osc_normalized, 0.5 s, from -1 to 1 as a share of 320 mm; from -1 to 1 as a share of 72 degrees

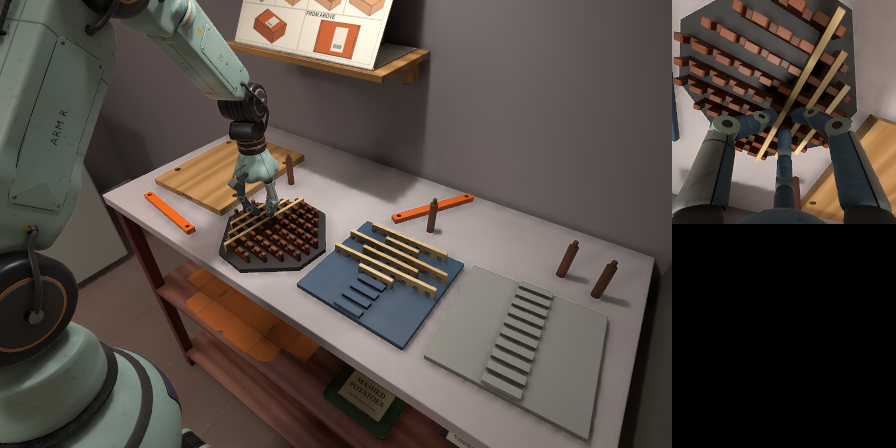R 461 114 916, -1 -6 -100, 18 98 -6, 20, tips 0 -17 146, 16 10 148, -16 10 148. Camera -14 -470 1455, 61 48 -63, 60 -80 -3

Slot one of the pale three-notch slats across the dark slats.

[0.007, -0.338, 0.011, 0.009, -0.016, -0.394, 0.74, 0.000, 0.000, 0.000, 0.000, 0.000, 0.000, 0.000, 0.000, 0.000]
